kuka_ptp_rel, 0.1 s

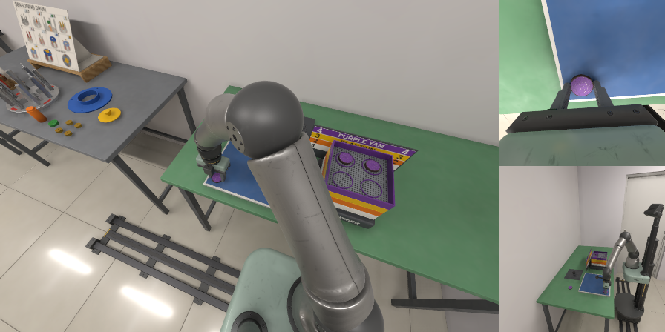R joints -57 39 -1 102 1 39 56, 327 438 29, 0 0 -100, 0 -100 0, 45. Torso joints 507. Base. Camera -1 176 687, 53 20 -83, 36 -93 0

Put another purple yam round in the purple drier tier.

PTP_REL {A1 0.10, A2 -1.37, A3 -0.02, A4 0.11, A5 -0.03, A6 1.26, A7 -0.09}
GRIP(42.5)
